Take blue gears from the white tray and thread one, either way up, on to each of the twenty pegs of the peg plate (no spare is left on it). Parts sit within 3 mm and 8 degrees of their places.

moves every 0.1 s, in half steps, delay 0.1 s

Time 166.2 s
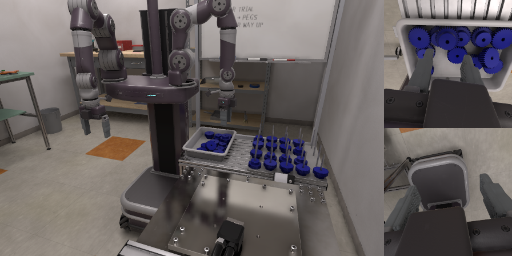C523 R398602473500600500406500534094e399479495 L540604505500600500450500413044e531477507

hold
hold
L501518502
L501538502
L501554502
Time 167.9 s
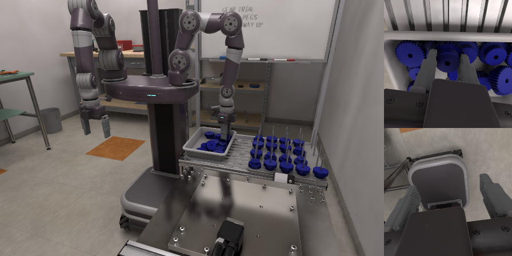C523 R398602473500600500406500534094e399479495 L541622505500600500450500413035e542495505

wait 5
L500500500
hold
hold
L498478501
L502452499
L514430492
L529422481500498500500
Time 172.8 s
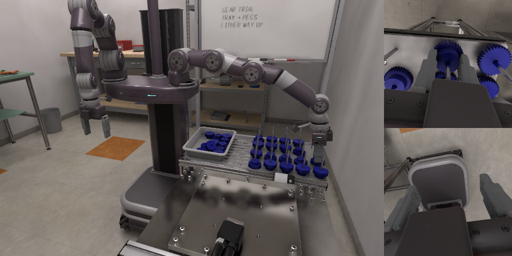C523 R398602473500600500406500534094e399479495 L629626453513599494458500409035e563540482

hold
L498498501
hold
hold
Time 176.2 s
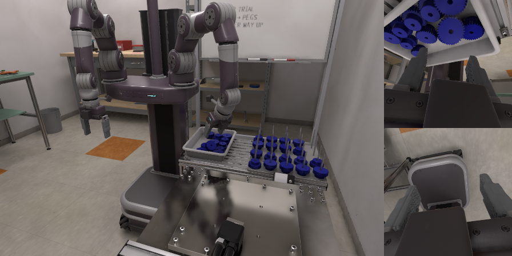C523 R398602473500600500406500534094e399479494 L523607483478585549410501457062e526490467

hold
L501526497
L504552494
L500566504
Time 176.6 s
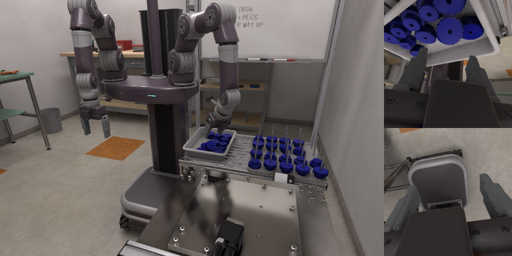C523 R398602473500600500406500534094e399479494 L523609483477584548410500457062e527492466

L495562518
L491550524
L489534520
L492518512
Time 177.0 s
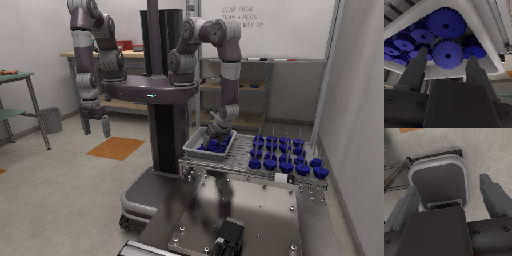C523 R398602473500600500406500534094e399479494 L522622485477584549410500457062e531504462

hold
hold
L501498502500500500481
hold
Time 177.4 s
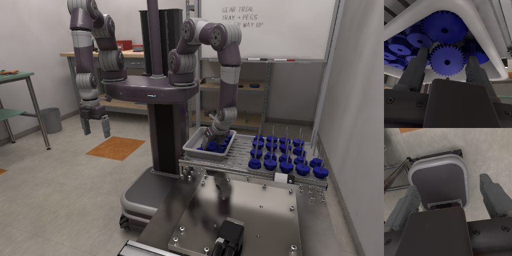C523 R398602473500600500406500534094e399479494 L521624486477584549410500457062e531506462

hold
L498498501
hold
L498498501500500500490
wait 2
L499474503
L503448501
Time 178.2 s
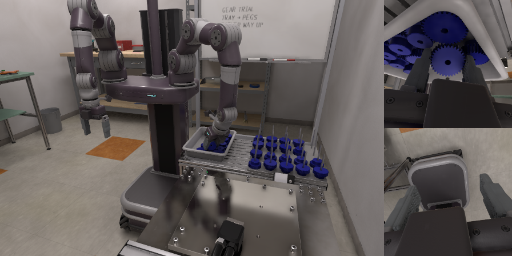C523 R398602473500600500406500534094e399479494 L521624486477584549410500457050e531506462

L515426500497498497500
L534418498496494495500
L566430496492488492500
L591448494488484488500
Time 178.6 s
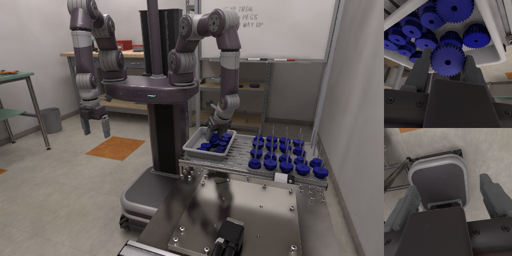C523 R398602473500600500406500534094e399479494 L524611486478586546411501455050e529493468

L603460492487482486500
L607462491488482483500
L609464490487482484500
L609470490486482482500
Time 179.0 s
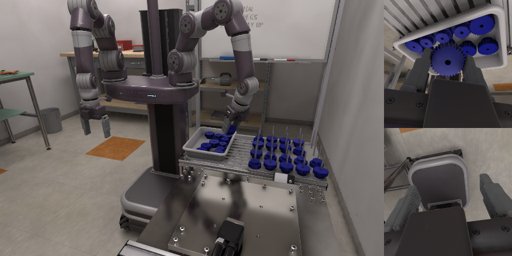C523 R398602473500600500406500534094e399479494 L544602484480591535417504444050e535485479

L612482491486482482500
L613492490486482482500
L615500490486482482500
L615502490486482482500
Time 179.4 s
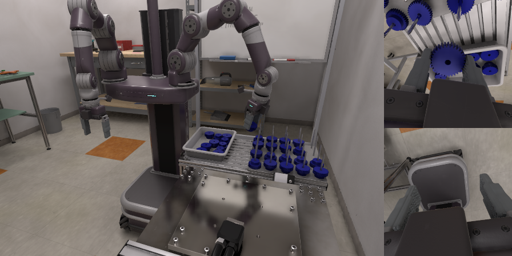C523 R398602473500600500406500534094e399479494 L567598482487596524426506433050e541484486

L617502489484482483500
L617502489484482483500
L615504490484480483500
L613504490486480482500
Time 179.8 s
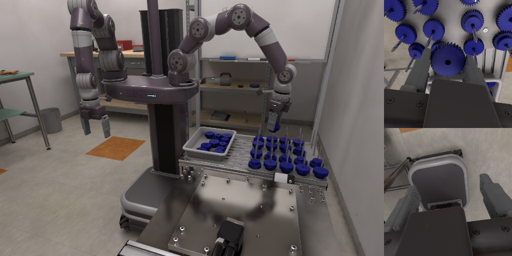C523 R398602473500600500406500534094e399479494 L591599479495599512436506423050e550491489

L616502491486482482500
L616502491486482482500
L615502490484482483500
L611502489484482483500
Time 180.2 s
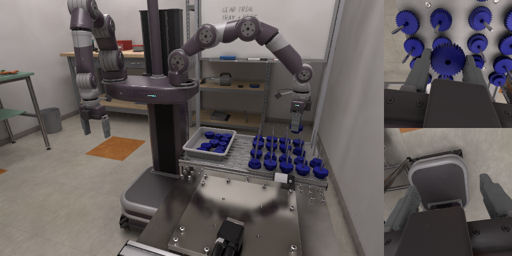C523 R398602473500600500406500534094e399479494 L615600477505600503448505415050e559501492

L592500491487486484500
L566500496490490487500
L534498498494494492500
hold
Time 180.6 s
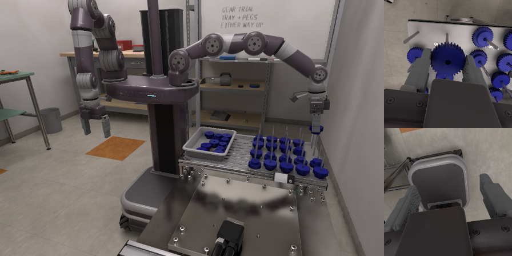C523 R398602473500600500406500534094e399479494 L634601475514599495457501410050e565514494

hold
L500498500
hold
hold
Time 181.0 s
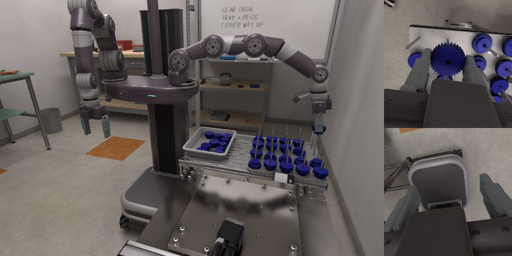C523 R398602473500600500406500534094e399479494 L636601475516599494458501409050e565515494

L496510502501500502500
L496522500502500504500
L496528500502500504500
L498528501
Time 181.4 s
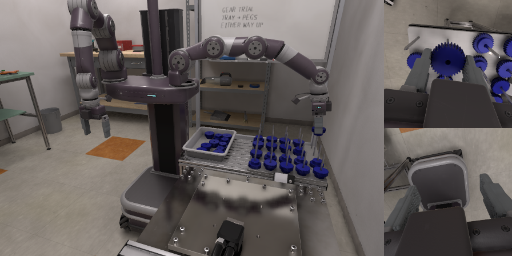C523 R398602473500600500406500534094e399479494 L635603475514599495458501409050e566518494

L500540500
L500558500
L500578500
L501586502
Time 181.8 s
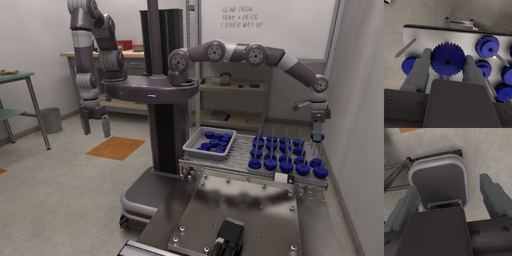C523 R398602473500600500406500534094e399479494 L635613475513599495458501409050e567526493

L500574500
L500550500499500498510
L500522500499500498509
hold
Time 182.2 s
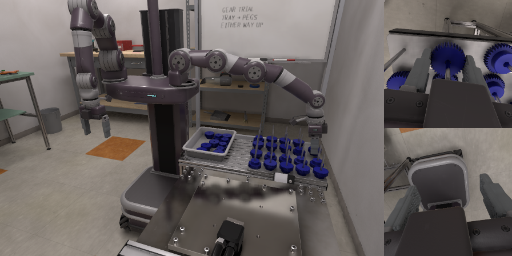C523 R398602473500600500406500534094e399479494 L635628475513599495458501409053e567542493

hold
L496498502
hold
hold
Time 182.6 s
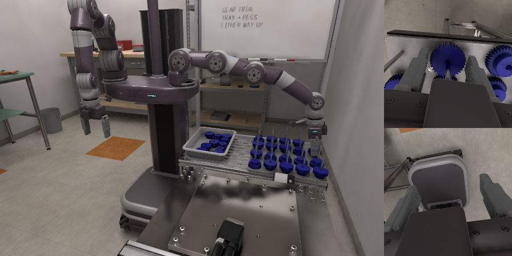C523 R398602473500600500406500534094e399479494 L636629475514599495458501409059e567543494

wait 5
L498496501
hold
hold
hold
L498470501
L498440501
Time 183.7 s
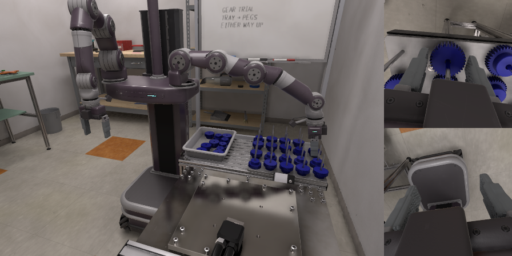C523 R398602473500600500406500534094e399479494 L635629475513599495458501409059e567542494

L494408502
L485398504501498502500
L455410513499494503500
L423436522500490504500
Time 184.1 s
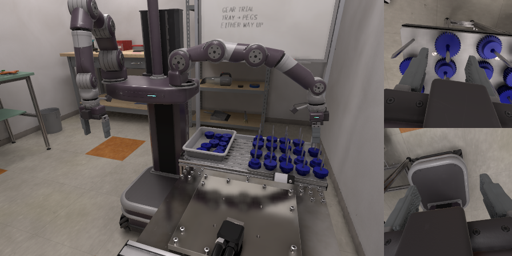C523 R398602473500600500406500534094e399479494 L634611475514599495459501409059e567525494

L399466528501486506500
L389486530501484506500
L385496532501484506500
L386498534501484506500
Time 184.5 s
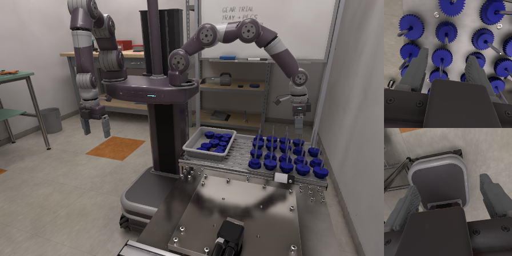C523 R398602473500600500406500534094e399479494 L613605481512599496468500405059e559502496

Re501500502 L385498532501484508500e465444509
L385498532501484508500
L385498532501484506500
L385500532501484506503
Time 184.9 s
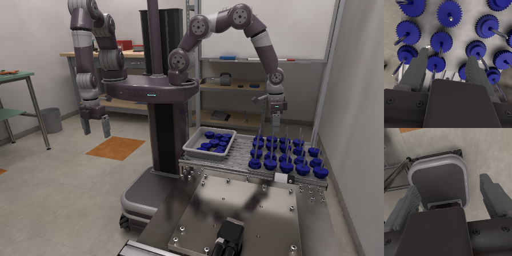C523 R398602473500600500406500534094e399479495 L590604487509600497479499402059e550489498

L385500532501484506500
L387502531501484506500
L387506531501484506500
L385510532501484506500
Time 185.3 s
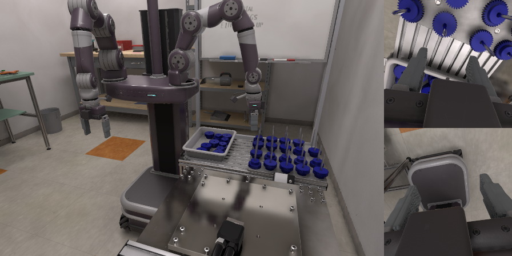C523 R398602473500600500406500534094e399479495 L567605493506600498490499400062e542482500

L385516532501486506500
L390518532501486506500
Re501500502 L392520531501484506500e496510502
L395518530501484506500
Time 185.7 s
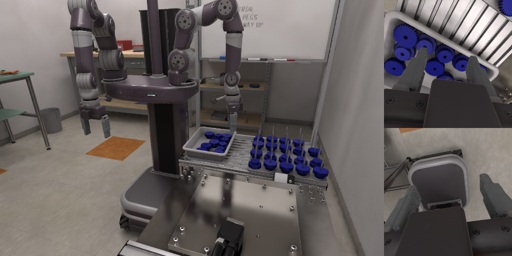C523 R398602473500600500406500534094e399479495 L544608500503600499501499400062e536481502

L413514525502488504500
L434510518502492504500
L463504510
hold
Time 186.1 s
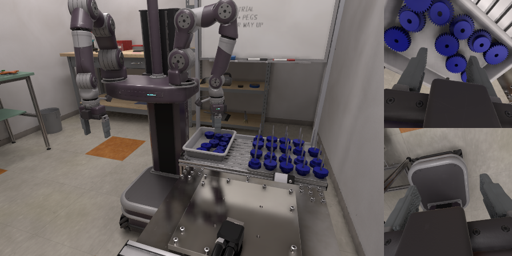C523 R398602473500600500406500534094e399479495 L528611504500600500509500400062e537484501

hold
L501500502
hold
L498502501
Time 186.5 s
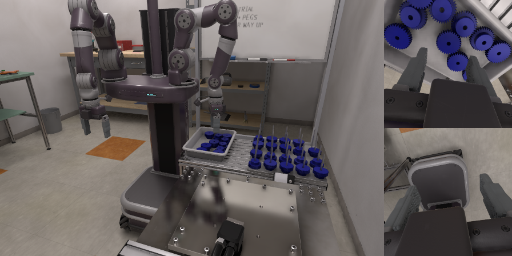C523 R398602473500600500406500534094e399479495 L527611504500600500509500400062e537484501

L497518499
L497538499499500498497
L497554499
L497558499
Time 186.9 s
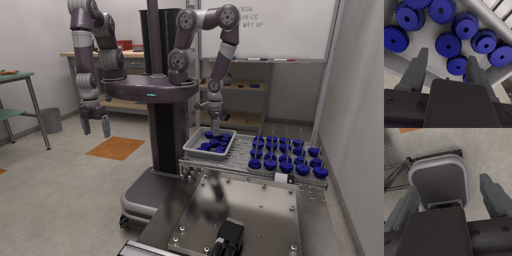C523 R398602473500600500406500534094e399479495 L527617504500600500509500400059e539489500

L497548499
L498536501
L498530501
L498526501
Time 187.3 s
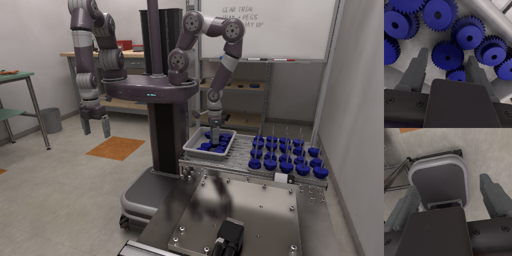C523 R398602473500600500406500534094e399479495 L527627504500600500509500400059e544501499

L498516501
hold
hold
L500496500500500500483
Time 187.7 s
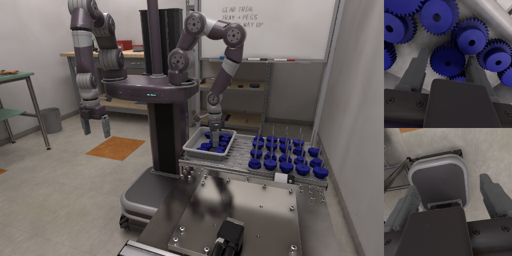C523 R398602473500600500406500534094e399479495 L527630504500600500509500400059e546506498

hold
hold
hold
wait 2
L499474503500500500490
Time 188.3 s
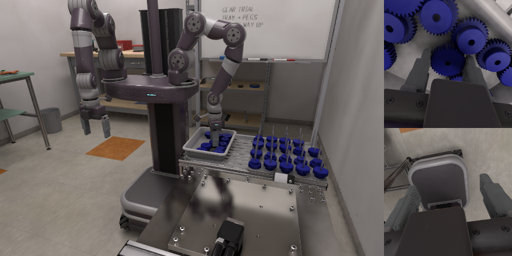C523 R398602473500600500406500534094e399479495 L527630504500600500509500400050e545505498

L501448502
L509422501
L523412499500502500500
L556424493500504500500
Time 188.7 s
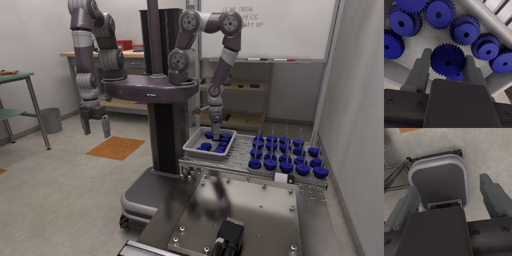C523 R398602473500600500406500534094e399479495 L528618504501600500509500400050e542495500

L587446491501506502500
L606458489501508502500
L608458488500508500500
L606456489499508498500
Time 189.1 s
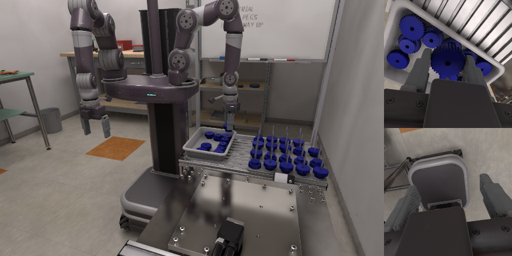C523 R398602473500600500406500534094e399479495 L546607502500600500504500400050e538481503

L605460492499506498500
L608472493500506496500
L612484491499508494500
L613492490501508491500
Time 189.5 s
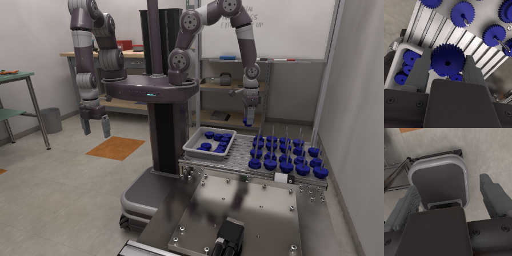C523 R398602473500600500406500534094e399479495 L569600500501600500499500400050e540478505

L615496490500508489500
L615498490499506487500
L615498490499508487500
L614498488499508487500
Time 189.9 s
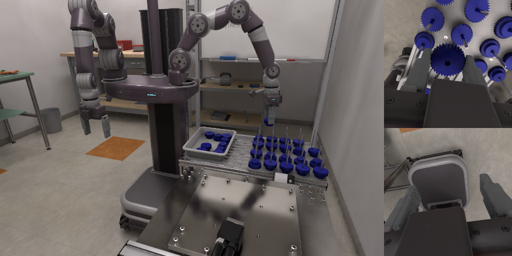C523 R398602473500600500406500534094e399479495 L593600498507600499494500400050e549484504

L614498488499508487500
L615498490500506489500
L613498490500506489500
L613498489499508487500
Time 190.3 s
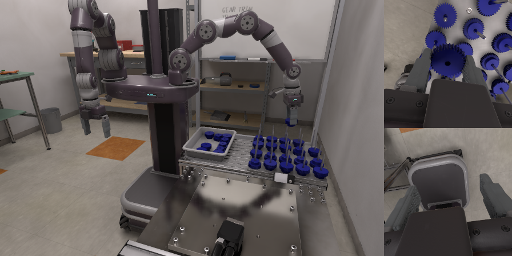C523 R398602473500600500406500534094e399479495 L617600495513599499489500401050e557494504

L608498488499508487500
L590498492498506490500
L567498495499504492500
L535498496499502494500
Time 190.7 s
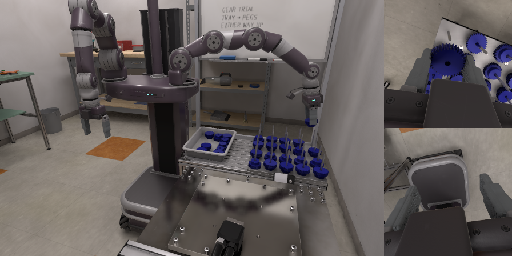C523 R398602473500600500406500534094e399479495 L638600493518598497484500401050e566509503

L512498497
hold
hold
L497510499501500502500
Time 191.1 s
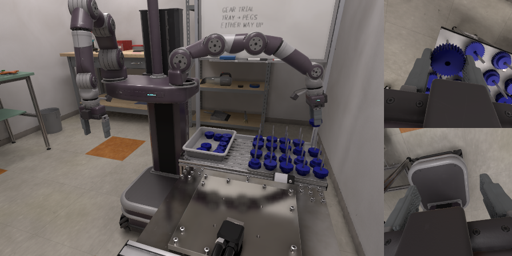C523 R398602473500600500406500534094e399479495 L641600493520598497483500401050e567514503

L499522498500500504500
L499528498
L500526500
L500526500
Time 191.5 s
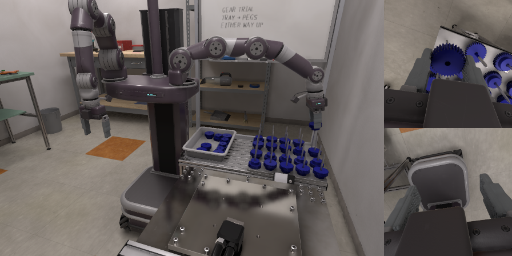C523 R398602473500600500406500534094e399479495 L641605493518598497483500401050e568518503

L502528499
L504534498
L504546498
L502568499
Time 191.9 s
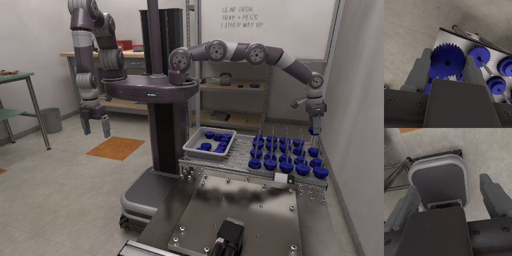C523 R398602473500600500406500534094e399479495 L642612492518598497483500401050e569524503

L500580500
L498570501
L498548501500500500510
L498524501500500500509
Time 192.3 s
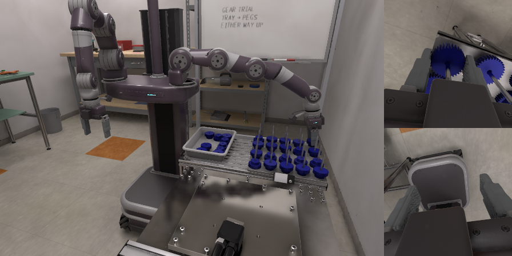C523 R398602473500600500406500534094e399479495 L642627492518598497483500401050e569539503

hold
hold
hold
hold
L498472501
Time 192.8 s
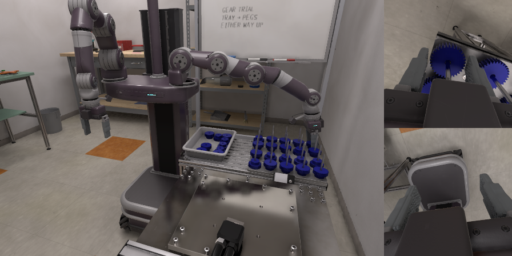C523 R398602473500600500406500534094e399479495 L642629492518598497483500401059e568545503

L498444501
L498412501
L492400501500500500503
L471404508501500502500
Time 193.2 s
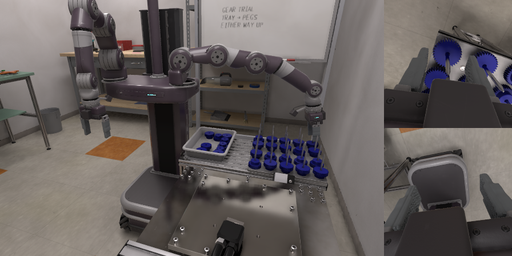C523 R398602473500600500406500534094e399479495 L642617492518598497483500401060e569533503

L442422516502502504503
L416450523502502506500
L400476526501502506504
L392490527501502508500
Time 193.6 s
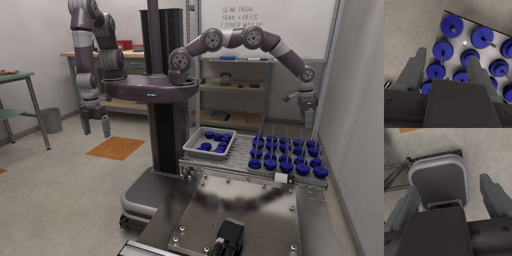C523 R398602473500600500406500534094e399479495 L629603496517599498482501402069e565508504

L390492528501502508504
L391492530501502508500
L391494530501504508504
L391494530501504508500
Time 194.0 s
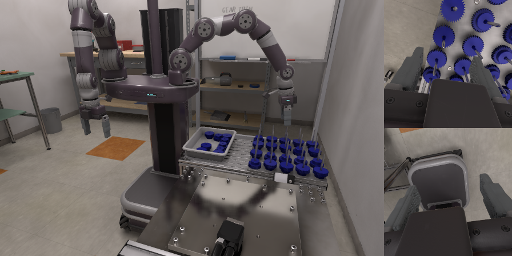C523 R398602473500600500406500534094e399479495 L607602501513599498481500402077e556493507

L390494528501502508504
L393492529501502508500
L393494529501502508503
L391494530503502507500
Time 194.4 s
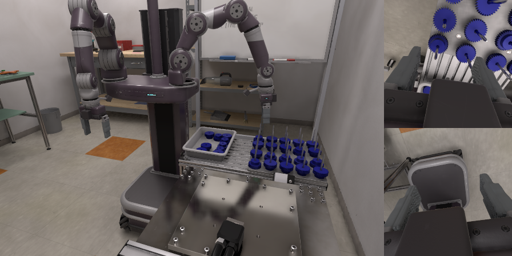C523 R398602473500600500406500534094e399479495 L585600507509600498479500402084e547483510

L391494530503502507504
L393492529501504508500
L392494527501504508504
L393494529501502508500
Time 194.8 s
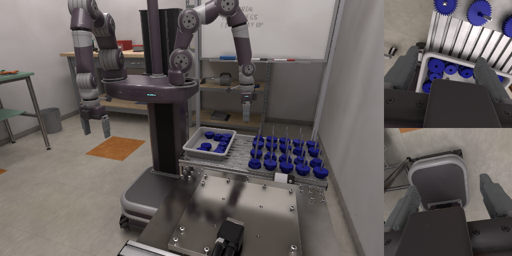C523 R398602473500600500406500534094e399479495 L563599512505600499477500403092e538477513

L396494527501502506500
L416494523502502506500
L437496516502502504500
L465498509
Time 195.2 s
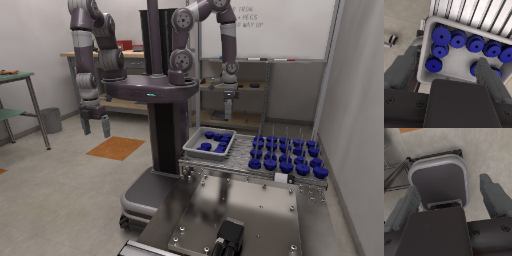C523 R398602473500600500406500534094e399479495 L544598517501600500475500403092e530473516

hold
hold
hold
hold
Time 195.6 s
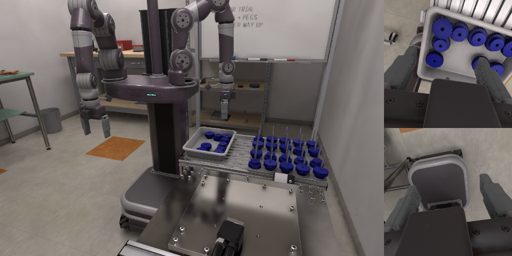C523 R398602473500600500406500534094e399479495 L542598518501600500475500403092e529472517

hold
L501500502
hold
hold
hold
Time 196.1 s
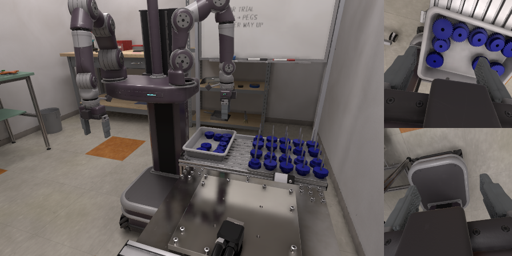C523 R398602473500600500406500534094e399479495 L542598518500600500475500403092e529472517

hold
hold
hold
hold
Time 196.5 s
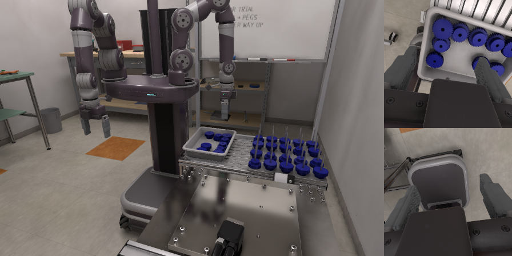C523 R398602473500600500406500534094e399479495 L542598518501600500475500403092e529472517

hold
hold
hold
hold
